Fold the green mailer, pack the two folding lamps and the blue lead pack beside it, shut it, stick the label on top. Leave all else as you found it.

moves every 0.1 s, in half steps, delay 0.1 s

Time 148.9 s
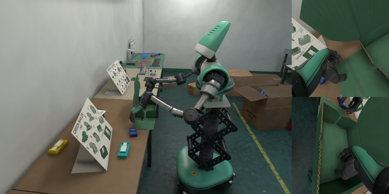C524 R502699646503598519438517423038t515522624i521577626m504572625r488573622l472575609e582656703 L484692574512599500599488495047t515485624i521422625m504422625r488421622l472419610e571657526

Ri500510500 Le514536540
Ri500509500 L496502502e517546555
Le516546562
Ri499508501 Le516542568
Ri499507501 Le515536572
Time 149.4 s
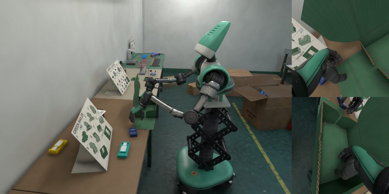C524 R502699646503598519438517424038t515522624i521577625m504572625r488573622l472575609e582656703 L484692574512599500599488495048t515485624i521422625m504422625r488421622l472419610e575668539

Ri499506501 Le514530574
Ri499505501 Le511524574
L497502500
Ri500504502 Le503506521
hold
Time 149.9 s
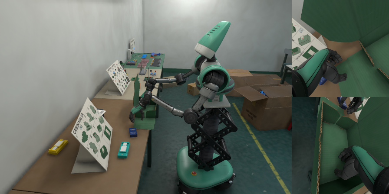C524 R502699645503598519438517423038t515522624i521576625m504572625r488573622l472575609e582656703 L484692574513599500599487495048t515485624i521422625m504422625r488421622l472419610e577672553

Ri500503501
hold
Ri500503500 L501502498502504504500t500503500i500497501m500497500r500497500l500497500
Ri500502501 L520496485512522520500e550514445
L541492472522540536500e590524419
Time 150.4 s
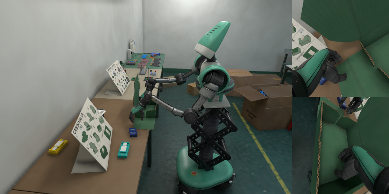C524 R502699645503598519438516423037t515522624i521575626m504572625r488573622l472575609e582656702 L484692574510599501599490492051t515486624i521420626m504420625r488420622l472417610e581674550

Ri499501501 L555488465527550543500i500499500
L555488465528552544500
Ri500501500 L552486465528554544500
L549488465527552546500
Ri499500500 L549490463528552544500e562496478
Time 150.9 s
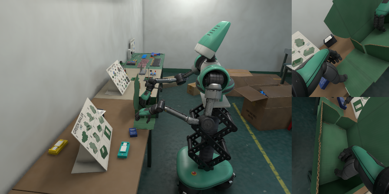C524 R502699645503598519438516424037t515522624i521575626m504572625r488573622l472575609e582656702 L497688565479594527582532452054t515488624i521419626m504419625r488418622l472416610e606677533

Ri499499500 L547492461528552544500e538498495
L547490461530552545500e513500500
L541498463527546543500
Ri500498501 L524526471517530527500
L507556479507512511500
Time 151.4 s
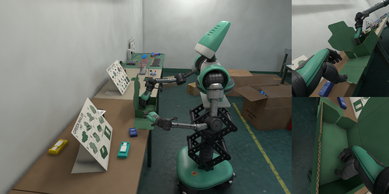C524 R502699645503598519438516424037t515522624i521574625m504572625r488573622l472575609e582656702 L508686557465572559538569438054t515488624i521419626m504419625r488418622l472416610e610677533

Ri500498501 L497570487
Ri500498500 L495566496
Ri500497500 L493550518
L491532539
L492514550500500500500
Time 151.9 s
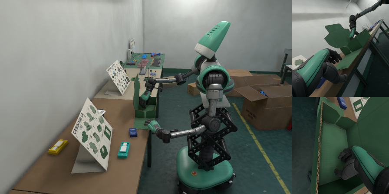C524 R502699645503598519438516424036t515522624i521573626m504572625r488573622l472575609e582656702 L508701557465571562535571439054t515488624i521419626m504419625r488418622l472416610e608678536

Ri500497500 L495496547503500500500
L498466527510502498500
Ri500496500 L498442509517504496500
L494430501525504495500
L490432502532506493500
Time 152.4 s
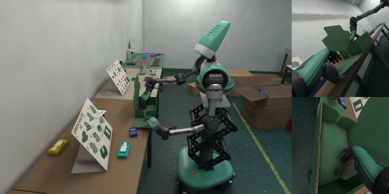C524 R501699645503598519438516424036t515522624i521573626m504572625r488573622l472575609e582656702 L508694564467566568535575444054t515488624i521419626m504419625r488418622l472416610e607679539

L485436506540506492500
Ri499495500 L481442513548508493500
L483446520550508492500
L486448527552508491500t500498500
L490452534550508490500t500497500e489504522
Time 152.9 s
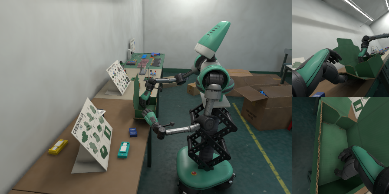C524 R501699645503598519438516424036t515522624i521573626m504572625r488573622l472575609e582656702 L505677568476536590539589475056t515489624i521419626m504419625r488418622l472416610e600679545

Ri500495499 L493458543546508491500e502502510
L494468557529504493500t500497500e511502499
L493478572513502497500t500497500e514502499
L495490579503500500500e512502502
Ri500499500 L497500576e507502504
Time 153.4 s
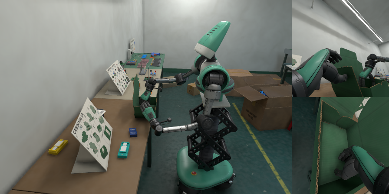C524 R501699645503598519437517424034t515522624i521569624m504572625r488573622l472575609e582656702 L503667582482511598543590497053t515487624i521419626m504419625r488418622l472416610e601680545

Ri500500501 L496512567e505502509
Ri500501501 L494524555e498502509
Ri500502501 L490540534497500500500e488500508
Ri500503501 L486554514493502502500t501502501e479498503
L483556504486504504500e470494496
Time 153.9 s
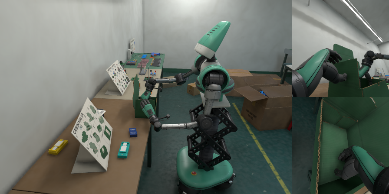C524 R502699645503598520437517424034t515522624i521569624m504572625r488573622l472575609e582656702 L502673595482512598543590497049t515483624i521419626m504419625r488418622l472416610e599680547

Ri501504502 L483554504476506507500t499507501
Ri501505502 L486538514465510510500t497512501
Ri501505502 L489526522454512511500t491521502
Ri501506501 L489508522450514513500t496512500
L490506518451516512500t498505499
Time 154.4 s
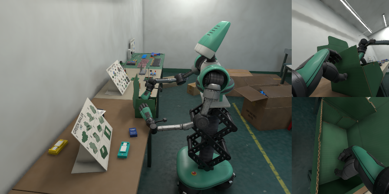C524 R502699646503598520437517424034t515522624i521569625m504572625r488573622l472575609e582656702 L500682597488537592534589469057t515490625i521417626m504419625r488418622l472416610e591676540

Ri501507501 L489506517450516510500t500498500i499503500
Ri501507502 L489508517451516509500t501495499
L488508518451516509500t501496500i500501500
Ri501508502 L488510518451518509500
L488510518450518508500
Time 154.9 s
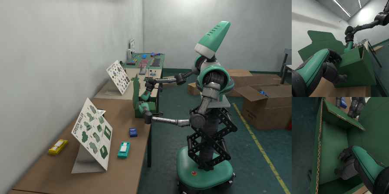C524 R502699646503598520437517424035t515522624i521570625m504572625r488573622l472575609e582656702 L498685600494571570517569430054t515488624i521419626m504419625r488418622l472416610e581669533

Ri500509501 L490510518451516509500i500499500
L490512518451516509500
Ri500510501 L490514518451516509500
L490512518451516509500
Ri501510502 L490512518451516509500
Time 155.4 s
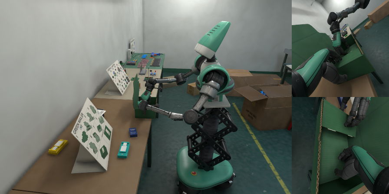C524 R502699646503598520437517424035t515522624i521571625m504572625r488573622l472575609e582656702 L496688603495594533500533406055t515488625i521418626m504418625r488418622l472416610e569660532

L490514518451518509500
Ri501511502 L490514515457516508500i500501499
L492510509472510506500
hold
Ri500512501
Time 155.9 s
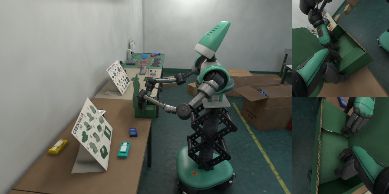C524 R502699646503598520437517424035t515522624i521571625m504572625r488573622l472575609e582656703 L494691605490599501487499401055t515488625i521419625m504418625r488418622l472416610e561655537

hold
L497504500t500497500i500500501r500503500l500502500
L496508499494498501500t500495500r500505500l500503500
Ri501513502 L494510498489498501500r500505500
L494512498489500501500t501494500i500504500m500502500l500504499
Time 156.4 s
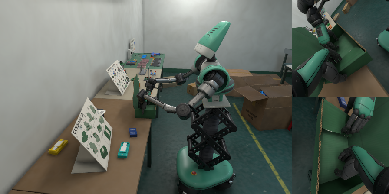C524 R502699646503598520438517424035t515522624i521571625m504572625r488573622l472575609e582656703 L494691605489599498487497401052t515486625i521418626m504418625r488422622l472419610e561654537

L495512496489500501500i500505499m500503499
L495514496486498501500t500495499i500507499m500504499r500502500l500503500
L495512493486498501500t500495499i500506500r500503500l500503500
Ri500513502 L495510493489498501500i500506500m500503500r500503500
Ri500514502 L495508493492500501500t500496500r500503500l500503500
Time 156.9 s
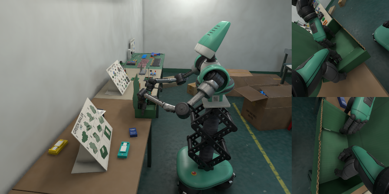C524 R502699646503598520437517424035t515522624i521571625m504572625r488573622l472575609e582656703 L494694603488598487488486402042t515480624i521422625m504422625r488426622l472424609e559653538

L495506493t500496500m500503501r500503500
L496506492500500500500t500496500i499505500r500503500l500503500
L495504491m500503500r500503500l500503500
L495502491503500500500t500497499i500506499m500503499r500503500l500503500
Ri501515501 L495502491504500498500t500497499i500506499m500504499r500503500l500503500
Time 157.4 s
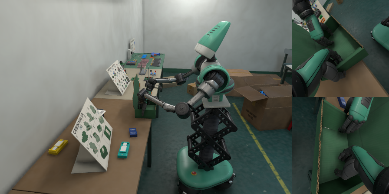C524 R502699646503598520438517424035t515522624i521571626m504572625r488573622l472575609e582656703 L493695601488598485488484402034t515475624i521425626m504426625r488430622l472428609e560653537

hold
Lm500502500
L497502497500500500500t500499500i500504500m500502500
Ri501516500 Lt500499500l500501500
R497502500500500500500 L497502500t500498500i500504500m500502500
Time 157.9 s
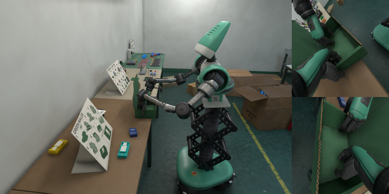C524 R502699646503598520438517424035t515522624i521571626m504572625r488573622l472575609e582656703 L493695601488598487488486402029t516472623i521428625m504429625r488432622l472430609e560653537

L497502500i500505499m500502500l501502500
Lt500498500m500502500r500501500
Ri500505500 Lt500497500i500504500m500502500l500502500
Ri499503500 Lt500495499i500504499r500501500l500501500
Ri499501501 Lt500493498i500505499m500502499r500501500l500501500
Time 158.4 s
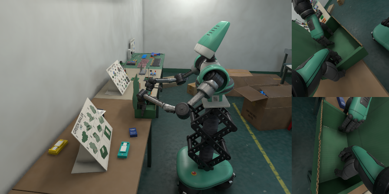C524 R501698646502598519438516424040t515522624i522581626m504572625r488573622l472575609e582656703 L493695601488598487488486402026t516471623i521430625m504431625r488433622l472433609e560653537

R502510501503500497500i500499501 L501502498t501491498i500506499m500503499r500502500l500501500
R503520503505502494500i500498501 L504500498t501491498
R505524504506502492500i500497500 L504500495t501490498i499507499m500503500r500502499l500501500
Ri500496500 L502500494503500500500t501489497i499509498m500504499r500502499l500501500
R506526508i500496500 Lt502488497i500510498m500505499l500502500
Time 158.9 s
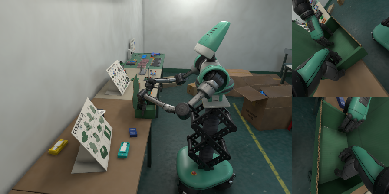C524 R501699645504598519437517424039t515522624i520578626m504572625r488573622l472575609e581656702 L493695600488598488488486402023t515469623i521431626m504432625r488435621l472434609e561654536

Ri501495500 L501500496504500498500t503487496i500511497m501506498
Ri501494500 Lt503487496i500512497
Ri501494500 L500498497503500500500t503485495i500513497m501507498
R508524509507502495500i501493500 L497498497503504500500
R509524508507506495500i501492500 L491498498503508500500t503483494i500514496
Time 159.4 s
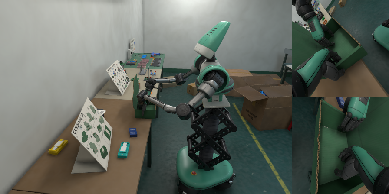C524 R501699645503598519437516424038t515522624i521577625m504572625r488573622l472575609e581656702 L493695600488599491488490401021t515467623i521431626m504432625r488435621l472436609e561654535

R509524508508508494500i501491500 L488498498501508498500
Ri501490500 Lt502482494i499516496m500508498r500502500l500501500
Lt501481493
R508524509505500494500i501492499 Lt501480492i499517495m500509497r500502500
Lt501479492i499518495r500503499
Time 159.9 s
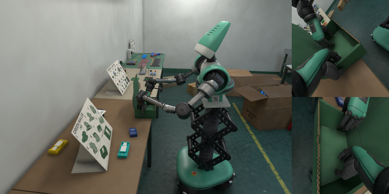C524 R501699645504598519434517427035t515522624i521571626m504572625r488573622l472575609e581657702 L493694600489599493483491402020t517467623i521431626m504433625r488436621l472437609e560653536

Lt501477491i499519494m500510497l500501500
Ri500498500
Lt501475490i499519494m500510497
Ri500499501 L493498499507498501500t501475489i499519494l500501500
Ri500500501 L493498499516498500500
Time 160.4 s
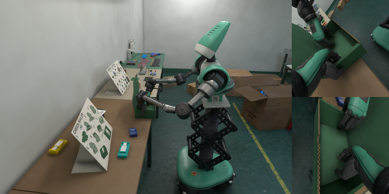C524 R501699645505598519434517427034t515522624i521569625m504572625r488573622l472575609e581657702 L492695599489599493483491402014t517464623i522435625m504436625r488438621l472438609e560654536

Ri500501501 L494498498523500498500t501476489m500508497r500501500l500502500
Ri500502501 L494496501524500499500
Ri501503501 L496496505510500500500t501478491i498515495m500507498r500501500
Ri501504501 L497496510487500503500r500501500l500501500
Ri501505501 L497496513472500503500t501479491m500506498r500501500l500502500
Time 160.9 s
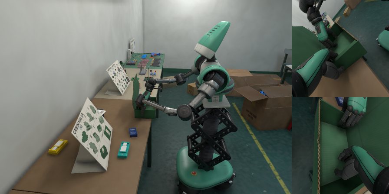C524 R501699645505598519434518427034t515522624i521568625m504572625r488573622l472575609e581657702 L492695598490599505484504401004t517460621i521441624m504441624r488439620l472440609e562655535

L497496513469500503500i500514495r500501500
Ri501505501 L497498513469500503500t502477490i500513495r500501500
Ri501505502 L497498513469500503500r500501500
Ri501506502 L498498509483500502500
L496498505506500499500
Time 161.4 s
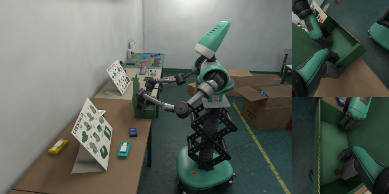C524 R502699645505598519434518427034t515522624i521570625m504572625r488573622l472575609e581657702 L492694599487597479484477404005t517461623i521441624m504442624r488441620l472442609e557651539

Ri501507502 L496498502520500498500t501475488r500501500
L496498502524500499500
Ri501508502 L497498503518500500500
hold
Ri501509501
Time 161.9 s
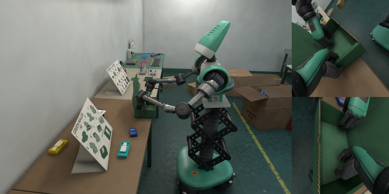C524 R502699645505598519434518427034t515522624i521570625m504572625r488573622l472575609e581657702 L492695599488599492484490402004t517461623i521441624m504442624r488442620l472442609e560653536

Ri501510501
R505520507t500499500i501511501m500501500r500501500l500501500
R506496508t500493500i501517501m500506500r500506500l500506500
R508464509t500488500i501525500m500512500r500512500l500512500
R510434503503502497500i501524499l500510500
R513414497503508500500i499503499 Lt500477489r500502500
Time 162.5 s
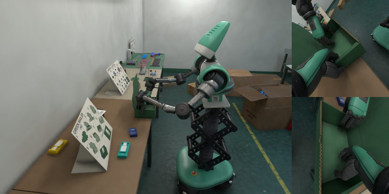C524 R503695646506598521434520427057t515513624i522590626m504581625r488582622l472584609e581655703 L492695599488599493484491402004t516460622i521441625m504441624r488442620l472442609e560653536

R527412483501522498500i499492500
R537412468500536500500i499490500
R546432444495544503500
R549456421488546511500i500498500
R552478400483546517500 Lt501478489r501503499
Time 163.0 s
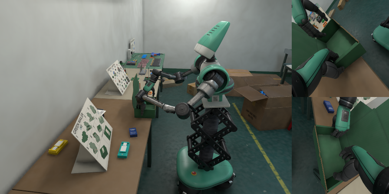C524 R511674638509598516417517447060t515509624i521585625m504584625r488585622l472587609e578655700 L492694599488599493484491402004t516460622i521441625m504441624r487442621l472442609e560653536

R552490390479544522500
R548498389479540522500
R540504395482536519500
R522512414489524514500
R502522434495510506500
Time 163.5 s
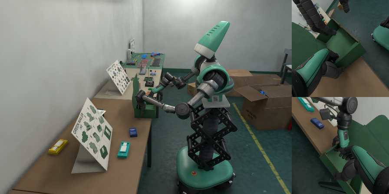C524 R522673609494600499402494479060t515509624i521585625m504584625r488585622l472587609e580663684 L492694599488599493484491402004t516460622i521441625m504441624r488442621l472442609e560653536

R488528449
R483528452e488494467
R487520466
R494508485
hold
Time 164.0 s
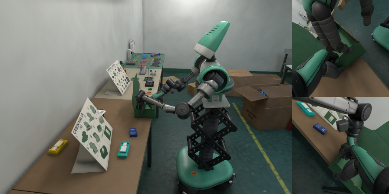C524 R519679598493600499402493482060t515509624i521585625m504584625r488585622l472587609e578662676 L492694599488599493484491402004t516460622i521441625m504441624r488442621l472442609e560653536

hold
hold
hold
R503498500
R504496498
hold
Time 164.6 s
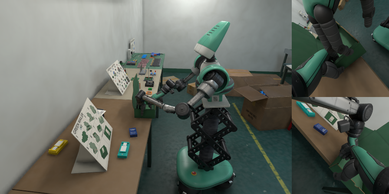C524 R519679598493600499402492481060t515509624i521585625m504584625r488585622l472587609e578662676 L492694599488599493484491402004t516460622i521441625m504441624r488442621l472442609e560653536

hold
hold
R499506504
R498512509500502500500
R498516509
R500516503 Lm501505498r500504498
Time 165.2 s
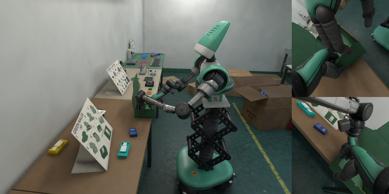C524 R519680598493600499402492482060t515509624i521585625m504584625r488585622l472587609e579663677 L492694599488599493484491402004t516460622i521441625m504441624r488442621l472442609e560653536

R500518500
R500520500
R500526500
R502530501
R502530501m500502503
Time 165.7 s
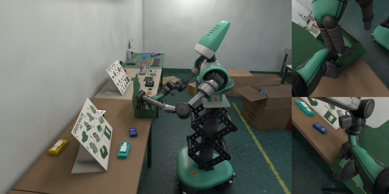C524 R519682598490599498402490482059t515509624i521585625m504583623r488585622l472587609e580664678 L492694599488599493484491402004t516460622i521441625m505441624r488443620l472442609e560653536

hold
hold
Rm501502504 Lt500489496i500507498m500503499r500502499
Rm501503505 Lt500501500i500501500m500501500r500501500
Li500499500m500499500r500499500l500499500
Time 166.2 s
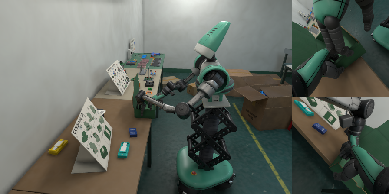C524 R518682598489599498402488482059t515509624i521585625m504583622r488585622l472587609e580664678 L492694599488599493484491402005t516460622i521440625m504441625r488442621l472442609e560653536

Rm501504506 Lt500501500i500499500m500498500r500498500l500498500
Rm501504506 Lt500501500i500498500m500497500r500497500l500497500
Rm501505505 Li500497500m500497500r500497500l500496500
Lt500511500i500491500m500491500r500491500l500488500
Rm500505504 L496502499t500517500i500490500m500490500r500490501l500488500
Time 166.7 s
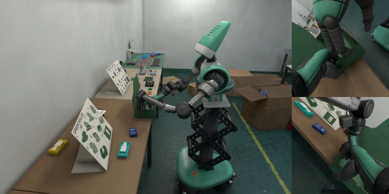C524 R519682598488599498402488483060t515509624i521585625m505584625r488585622l472587609e580664678 L492694599488599493484491402012t515464623i521437625m504437625r488439621l472438609e560653536

Lt500514501i500493500r500490501l501490500
Lt500506501
Lm500499501l500498500
hold
Rm500506503
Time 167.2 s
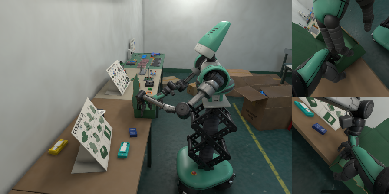C524 R519682598488599498402488483060t515509624i521585625m504584626r488585622l472587609e580664678 L492694599488599493484491402036t515479624i521428625m504428626r488427622l472425609e560653536

hold
L497502500
R499534502 L499500504501498498500
R499536502m499506502 L501500508503496500500
L501500511503496500500
L499502507501496498500
L496502505501498498500
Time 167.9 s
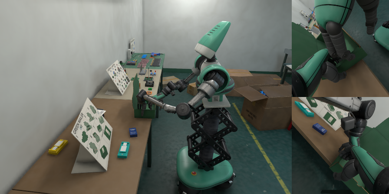C524 R519682598488599498402487482060t515509624i521585625m504584625r488585622l472587609e580664678 L493694601488599494487492401036t515479624i521428625m504428626r488427622l472425609e561654536

hold
Rm500506504
hold
hold
hold
Rm500507504 L494504498
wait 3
R499520502
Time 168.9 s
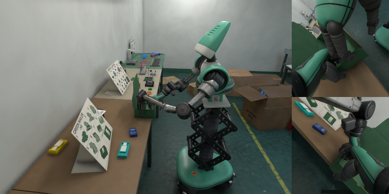C524 R519682598488599498402487482060t515509624i521585625m504584625r488585622l472587609e580664678 L493694602489599494487492401036t515479624i521428625m504428626r488427622l472425609e561654537

R499510502 L496498499
R497500500m501507504 L495476496
R500490500 L496452492
R506484502500504497500 L499428492
R515482507499510504500m500501499 L502420491501500498500
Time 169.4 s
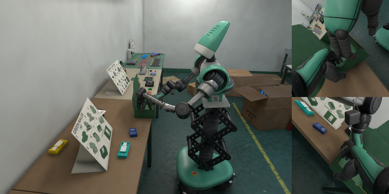C524 R519680598491600499402491483064t515509624i521585625m505591629r488585622l472587609e579664677 L492685600489599494487493401036t515479624i521428625m504428626r488427622l472425609e559652535

R530486517500518510500m499495497 L516442484508500496500
R539494525499522514500 L530476473514498493500
R544498526499526517500m500496497 L539498465516498490500
R542498527500526518500m500498499 L538504467518500491500
R538504529501522514500e517510517 L525512479512500495500
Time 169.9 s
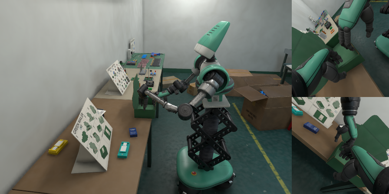C524 R528677604478597501403478503061t515509624i521585625m504585625r488585622l472587609e584667680 L499678594494600505488505401036t515479624i521428625m504428626r488427622l472425609e564652528

R533512532500516510500e516508524 L510522490505500497500
R525520536499510504500 L501526498
R519526539500506500500 L499526502
R517528540501504498500 L500524500
R517530540501504498500 L498526499i499498501
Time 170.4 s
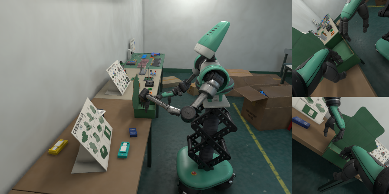C524 R535682614473596503404473512060t515509624i521585625m504585625r488585622l472587609e590670688 L501681594495599509488509401035t515479624i521429624m504428625r488427622l472425609e567654527

R513532534 L500506497m499499500
R508534528500502500500 L498484496493500499500
R502536520 L494464495486500501500i500498501
R500538516 L488452493481500505500
R500538513e510496519 L486454489472500506500i500501500
